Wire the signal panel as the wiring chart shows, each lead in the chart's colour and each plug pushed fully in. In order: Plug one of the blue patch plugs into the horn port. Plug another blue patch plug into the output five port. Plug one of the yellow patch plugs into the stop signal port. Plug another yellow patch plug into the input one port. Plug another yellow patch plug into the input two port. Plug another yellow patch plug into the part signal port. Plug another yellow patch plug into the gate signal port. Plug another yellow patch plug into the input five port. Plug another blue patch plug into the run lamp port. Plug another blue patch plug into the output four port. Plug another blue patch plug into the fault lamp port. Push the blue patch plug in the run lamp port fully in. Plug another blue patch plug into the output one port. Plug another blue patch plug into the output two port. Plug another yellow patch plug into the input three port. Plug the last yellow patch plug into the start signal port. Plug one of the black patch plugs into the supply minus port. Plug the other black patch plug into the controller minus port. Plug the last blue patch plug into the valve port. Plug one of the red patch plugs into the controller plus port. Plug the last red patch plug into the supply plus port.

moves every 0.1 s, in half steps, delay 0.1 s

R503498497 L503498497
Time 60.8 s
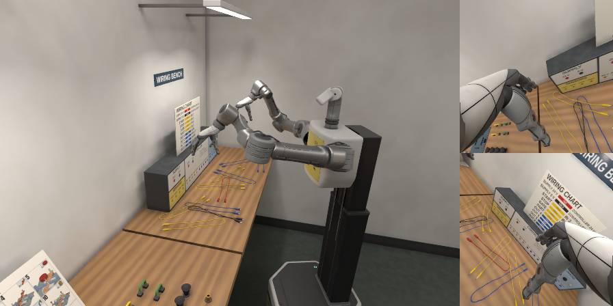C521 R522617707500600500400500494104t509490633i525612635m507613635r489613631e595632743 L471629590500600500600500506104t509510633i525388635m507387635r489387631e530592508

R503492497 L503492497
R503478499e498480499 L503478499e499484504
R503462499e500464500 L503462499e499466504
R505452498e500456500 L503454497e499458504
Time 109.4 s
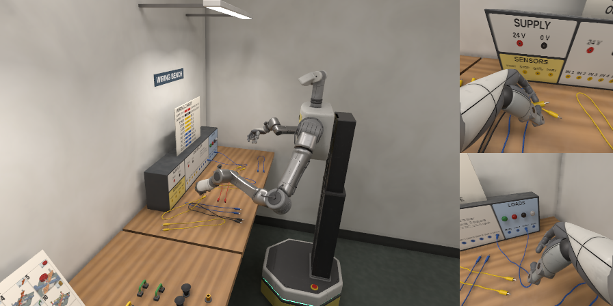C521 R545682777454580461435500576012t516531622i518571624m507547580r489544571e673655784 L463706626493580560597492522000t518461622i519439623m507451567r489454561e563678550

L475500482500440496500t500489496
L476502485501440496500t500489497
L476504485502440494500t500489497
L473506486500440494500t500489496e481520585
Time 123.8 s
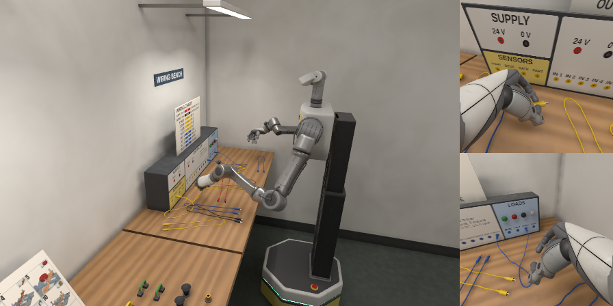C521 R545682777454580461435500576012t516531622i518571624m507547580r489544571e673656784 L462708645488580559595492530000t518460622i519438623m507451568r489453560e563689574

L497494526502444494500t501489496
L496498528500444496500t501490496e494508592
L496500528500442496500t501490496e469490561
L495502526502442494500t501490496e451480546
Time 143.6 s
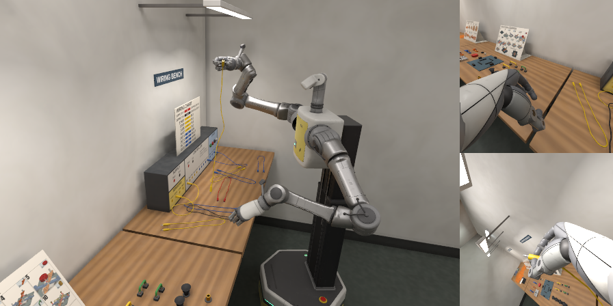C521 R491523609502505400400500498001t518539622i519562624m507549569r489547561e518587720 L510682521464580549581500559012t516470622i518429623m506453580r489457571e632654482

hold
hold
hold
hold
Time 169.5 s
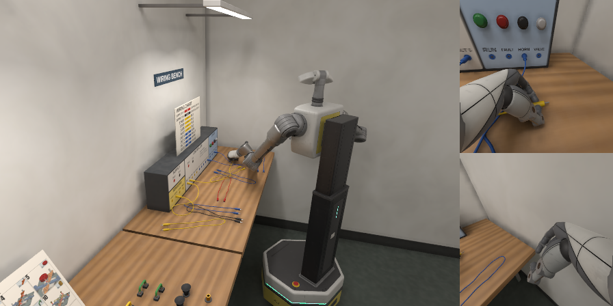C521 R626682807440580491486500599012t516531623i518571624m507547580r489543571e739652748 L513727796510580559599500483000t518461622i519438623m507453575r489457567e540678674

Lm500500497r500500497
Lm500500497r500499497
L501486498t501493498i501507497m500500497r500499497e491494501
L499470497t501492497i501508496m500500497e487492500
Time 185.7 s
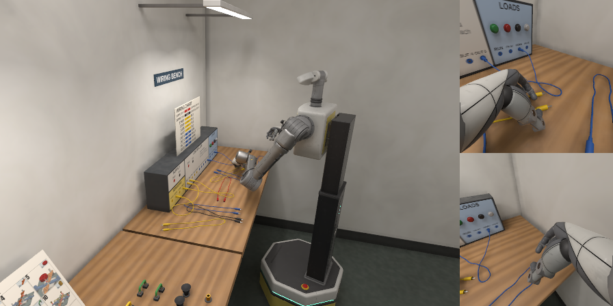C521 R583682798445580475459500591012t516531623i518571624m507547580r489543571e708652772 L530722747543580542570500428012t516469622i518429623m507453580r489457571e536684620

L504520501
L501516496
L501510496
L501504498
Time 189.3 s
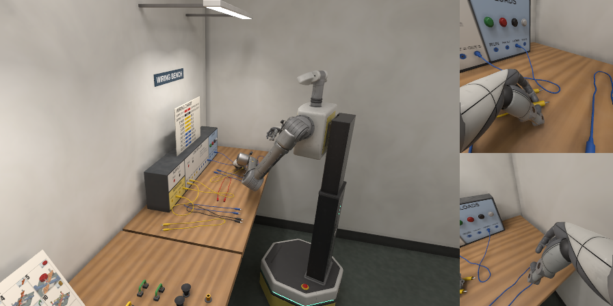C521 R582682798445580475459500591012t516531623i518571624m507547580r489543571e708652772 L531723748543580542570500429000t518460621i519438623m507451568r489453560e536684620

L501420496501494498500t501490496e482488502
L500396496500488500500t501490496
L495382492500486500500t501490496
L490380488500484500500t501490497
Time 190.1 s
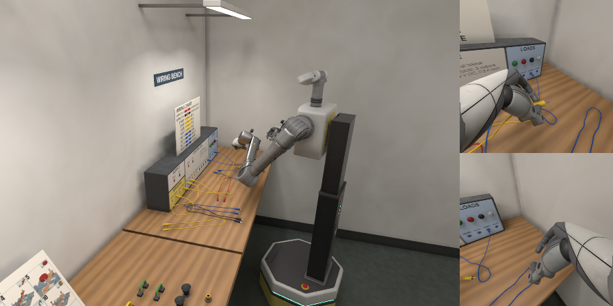C521 R582682798445580475459500591012t516531623i518571624m507547580r489543571e708652772 L523673743537572559584500446000t518460621i519438623m507451568r489453560e528679620

L461394462528484483500t501490496e498500478
L459396461530482483500t501490496e501502481
L461396462532484484500t501490497e501502485
L464396465532486484500t501490497e501502492
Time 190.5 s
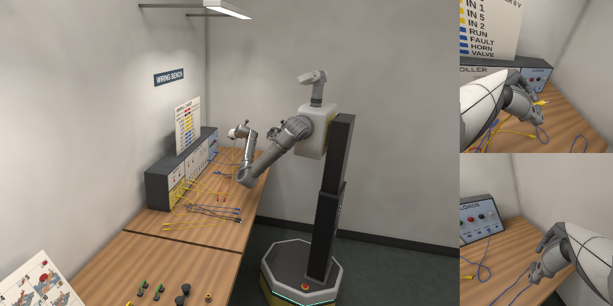C521 R583682798445580475459500591012t516531623i518571624m507547580r489543571e708652772 L516652736537554575590500456000t518460621i519438623m507451568r489453560e528679616

L467394468528488487500t501490496e493494502
L471392474525494490500t501490496e479482509
L478388479522498491500t501490496e468470516
L485384484518500492500t501490496
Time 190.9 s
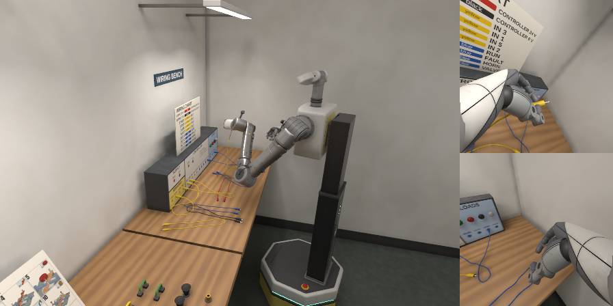C521 R583682798445580475459500591012t516531623i518571624m507547580r489543571e708652772 L509628731537535586592500461000t518460621i519438623m507451568r489453560e524675617

L490384488517500494500t501490496
L495384492517500494500t501490497
L500384496515500495500t501490497
L501382496512500496500t501490496
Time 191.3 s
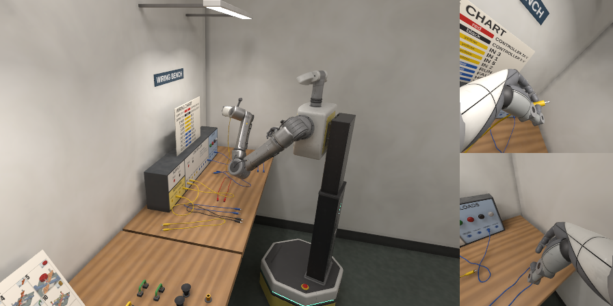C521 R583682798445580475459500591012t516531623i518571624m507547580r489543571e708652772 L508599730538522590592500461000t518460622i519438623m507451568r489453560e515665626

L501380496512500496500t501490496
L501380496510500497500t501490496
L501382496507500498500t500490496e456412539
L501382496507500498500t500490496
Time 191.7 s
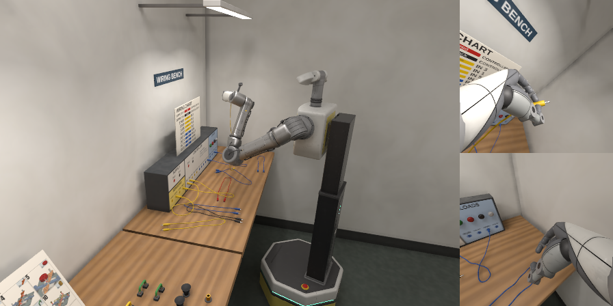C521 R583682798445580475459500591012t516531623i518571624m507547580r489543571e708652772 L508576731539516591592500460000t518460621i519438623m507451568r489453560e505648636

L502380494508500496500t500490497
L500380494508498496500t500490497
L500380496507498498500t500490496
L501380496507500498500t501490496
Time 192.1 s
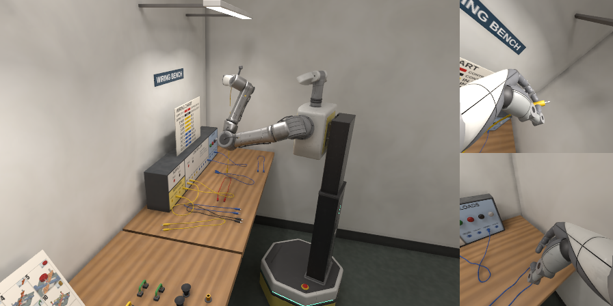C521 R583682798445580475459500591012t516531623i518571624m507547580r489543571e708652772 L507549730539511591592500461000t518460622i519438623m507451568r489453560e499627644

L502390494508500496500t500490496
L502404494t500490496
L502424494504498500500t500490496
L500442494504498500500t500490496
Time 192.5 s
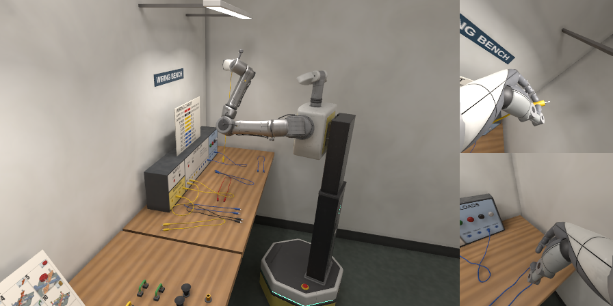C521 R583682798445580475459500591012t516531623i518571624m507547580r489543571e708652772 L508528730539507592592500460000t518460621i519438623m507451568r489453560e498609649

L500464496504500500500t500490497
L501482496503500499500t500490497
Lt500490496
Lt500490496
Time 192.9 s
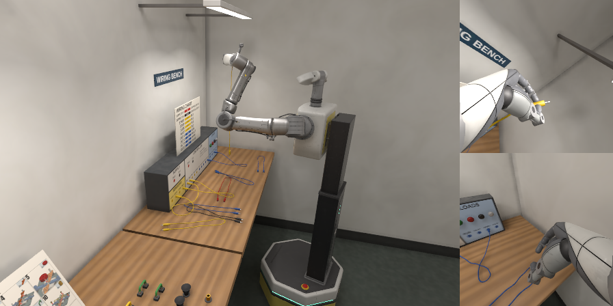C521 R583682798445580475459500591012t516531623i518571624m507547580r489543571e708652772 L507523730539505592592500461000t518460622i519438623m507451568r489453560e498605650

Lt500490496
Lt500490496
Lt500490496
Lt500490497
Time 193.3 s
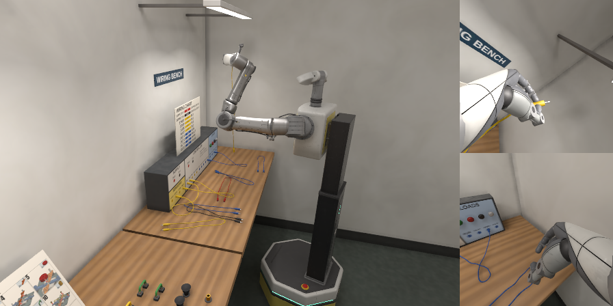C521 R583682798445580475459500591012t516531623i518571624m507547580r489543571e708652772 L508523730539505592592500461000t518460621i519438623m507451568r489453560e498606650

Lt500490497i502510496
L500498494t500490496
Lt500490496
Lt500490496
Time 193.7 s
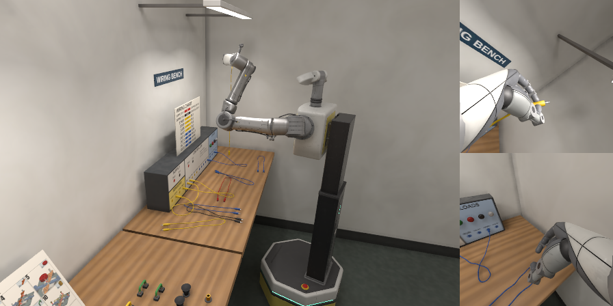C521 R583682798445580475459500591012t516531623i518571624m507547580r489543571e708652772 L507523730539505592592500461000t518460622i520438624m507451568r489453560e498606650

Lt500490496
Lt500490496
Lt500490496
Lt500490496
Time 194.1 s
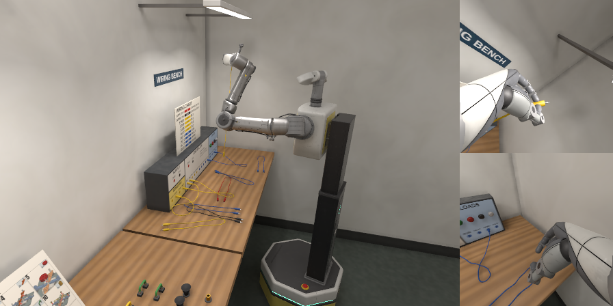C521 R583682798445580475459500591012t516531623i518571624m507547580r489543571e708652772 L507523730539505592592500461000t518460622i520438624m507451568r489453560e498606650

Lt500490496
Lt500490496
Lt500490496
Lt500490496
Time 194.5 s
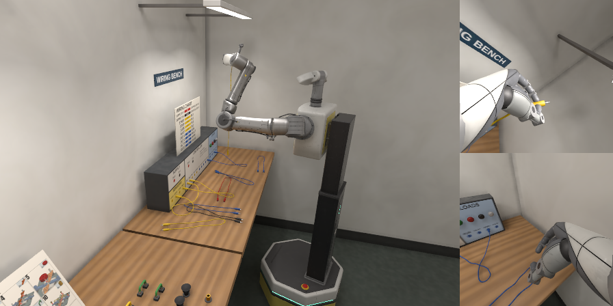C521 R583682798445580475459500591012t516531623i518571624m507547580r489543571e708652772 L507523730539505592592500461000t518460622i520438624m507451568r489453560e498606650

Lt500490496
Lt500490496
Lt501490496
L502500494t501490496
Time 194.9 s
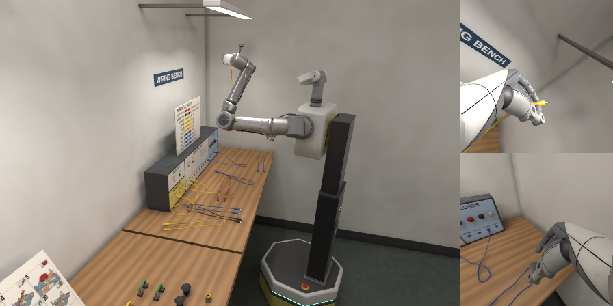C521 R583682798445580475459500591012t516531623i518571624m507547580r489543571e708652772 L507523730539505592592500461000t518460622i520438624m507451568r489453560e498606650

Lt501490496
Lt501490496
L508498507t501490496
L518498526t501490496
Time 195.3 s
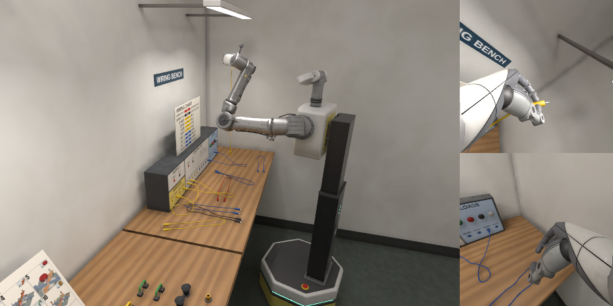C521 R582682798445580475459500591012t516531623i518571624m507547580r489543571e708652772 L508523731539505592592500461000t518460622i520438624m507451568r489453560e498606651

L526498540
L527498542
L526500540500496500500
L525500535500488500500
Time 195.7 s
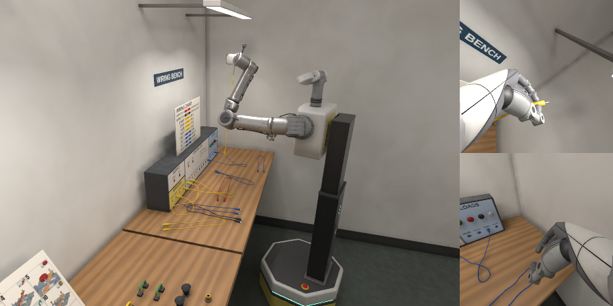C521 R583682798445580475459500591012t516531623i518571624m507547580r489543571e708652772 L513524741538506592592500462000t518460622i520438624m507451568r489453560e501604657

L527502536500482500500
L528504538501480498500
L530508541501480498500e520486533
L526512538498480499500e519486530
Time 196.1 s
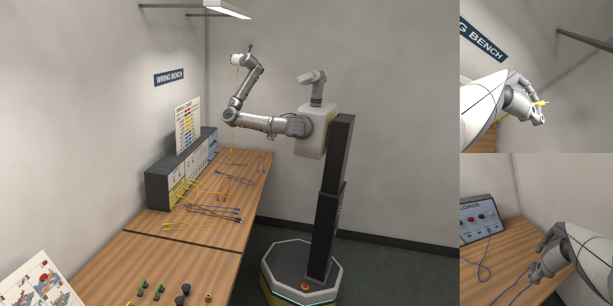C521 R583682798445580475459500591012t516531623i518571624m507547580r489543571e708652772 L519525751523506597597499477000t518460622i520438624m507451568r489453560e506601665

L524518533498480499500
L522522532498480499500
L523528530498480499500e516494525
L521534523498480499500e505490508
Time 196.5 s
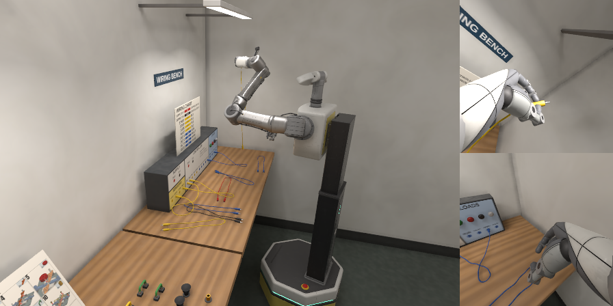C521 R583682798445580475459500591012t516531623i518571624m507547580r489543571e708652772 L523530758510507599600498490000t518460622i520438624m507451568r489453560e510600671

L517552517496476499500e505498508
L512576513494468498500e516516521
L509596510494470498500e519542522
L507606505493478495500e513558511
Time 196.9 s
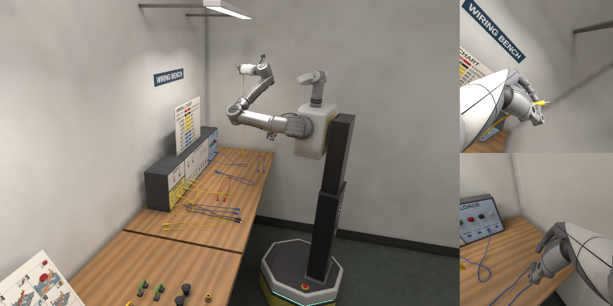C521 R583682798445580475459500591012t516531623i518571624m507547580r489543571e708652772 L525547762489510599599497511000t518460622i520438624m507451568r489453560e512604674

L503596499493488495500e503556497
L500574494494496498500e499546491
L499546491496500499500
L497526490
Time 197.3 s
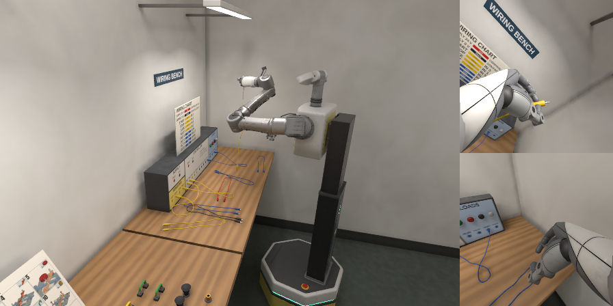C521 R582682797445580475459500591012t516531623i518571624m507547580r489543571e708652772 L525564762484514598598495517000t518460622i520438624m507451568r489453560e512614672

L498510493498500499500
hold
hold
hold
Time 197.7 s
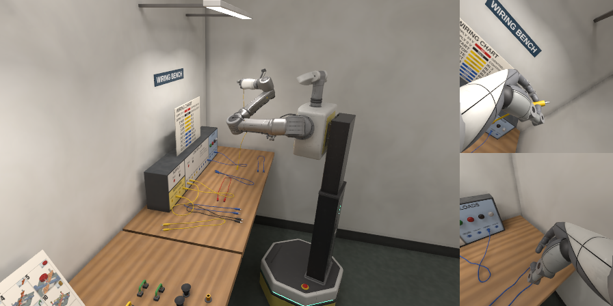C521 R583682798445580475459500591012t516531623i518571624m507547580r489543571e708652772 L524565762484514598598495517000t518460622i520438624m507451568r489453560e512616672

hold
hold
hold
hold
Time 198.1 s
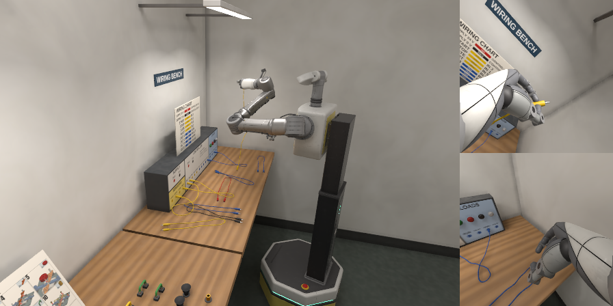C521 R583682798445580475459500591012t516531623i518571624m507547580r489543571e708652772 L524565762484515598598495517000t518460622i520438624m507451568r489453560e512615672

hold
hold
L486500474501500498500
L470504448
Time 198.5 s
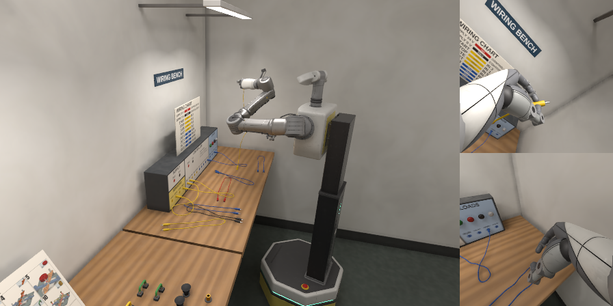C521 R583682798445580475459500591012t516531623i518571624m507547580r489543571e708652772 L523565760484514598598495517000t518460622i520438624m507451568r489453560e512616671

L456508428499500497500e468526448
L449510415e464526435
L445520407499500497500e463538422
L443534406497500497500e465548410
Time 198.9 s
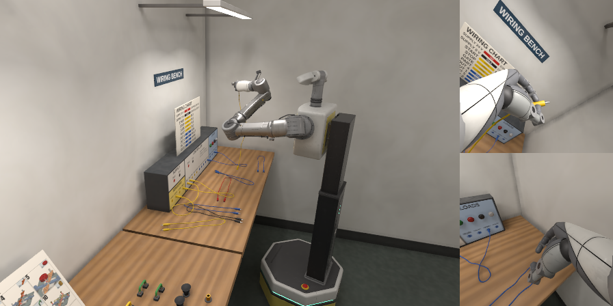C521 R582682797445580475459500591012t516531623i518571624m507547580r489543571e708652772 L511570740485516598598493517000t518460622i520438624m507451568r489453560e504623656

L446552411497500497500e476560405
L450568417495500496500e487572403
L455580426495500496500e498576401
L459588431495500496500e508576398
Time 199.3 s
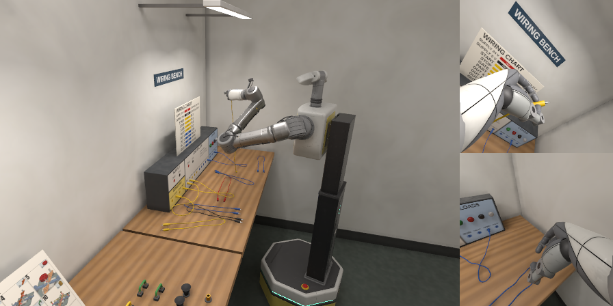C521 R583682798445580475459500591012t516531623i518571624m507547580r489543571e708652772 L501583725485519597598491517000t518460622i520438624m507451568r489453560e500638634

L464594435493500495500e516574395
L466596438491500495500e522568395
L466594438489500496500t502490497i501511494e527560393
L465592434487502495500e532550390
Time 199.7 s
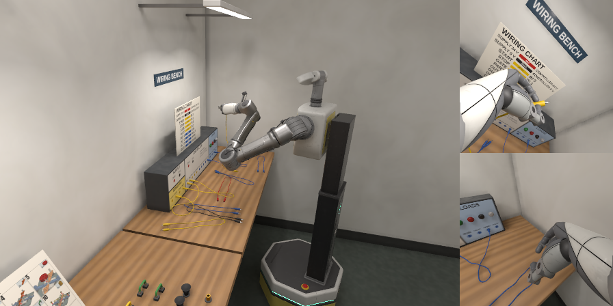C521 R583682798445580475459500591012t516531623i518571624m507547580r489543571e708652772 L493605711486526596598489517000t518460622i519438624m507451568r489453560e505654611

L468590431487502495500e536540387
L467588428487502495500e540530387
L468586426487502495500e546522387
L469584422487500495500e549514390
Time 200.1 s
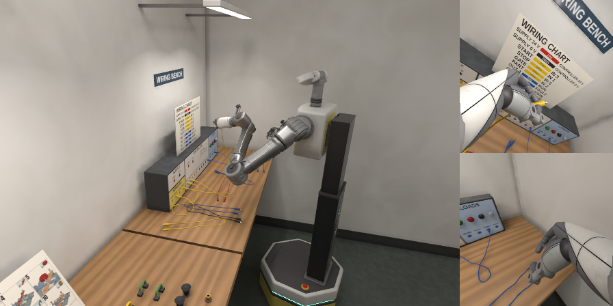C521 R583682798445580475459500591012t516531623i518571624m507547580r489543571e708652772 L485625696489536593598487516000t518460622i519438623m507451568r489453560e514661585

L470584420485500494500e551504393
L470580420483500494500e547494402
L472580421479488492500e539494429
L474580422476472491500e529502457
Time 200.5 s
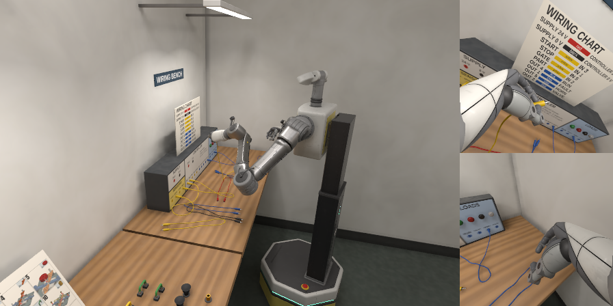C521 R583682797445580475459500591012t516531623i518571624m507547580r489543571e708652772 L478645678489548587596484521000t518460622i519438623m507451568r489453560e525661565

L474578422474464488500e523508479
L475578424475460486500e517512489
L475580424478458485500e514512497
L473580424478458483500e510512502
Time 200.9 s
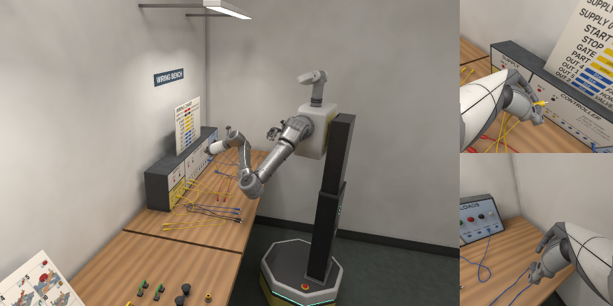C521 R582682798445580475459500591012t516531623i518571624m507547580r489543571e708652772 L472663661472564571584481550000t518460622i519438623m507451568r489453560e530663560

L473578424477458481500e506512507
L472580426480458480500e507514509
L470582427485458482500e511518511
L467582428489456485500e514524514
